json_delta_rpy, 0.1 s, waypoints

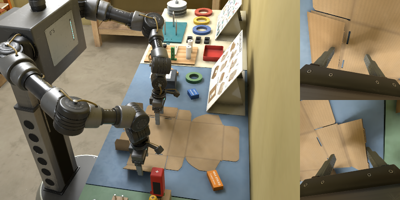R 553 -236 54, -1 13 -99, 10 -99 -13, 85. L 518 102 21, 0 -7 -100, 11 -99 7, 85. Base. Camera 939 -1105 1103, -29 74 -61, 95 32 -6

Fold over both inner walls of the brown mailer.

{"right": {"position": {"x": -2.2, "y": 22.0, "z": 16.8}, "rotation": {"roll": 0.5, "pitch": 0.1, "yaw": -0.4}}, "left": {"position": {"x": 0.1, "y": 0.5, "z": -1.3}, "rotation": {"roll": -0.4, "pitch": 0.0, "yaw": 0.0}}, "base": {"forward": -0.1, "left": 0.0, "turn_left": 0.0}}
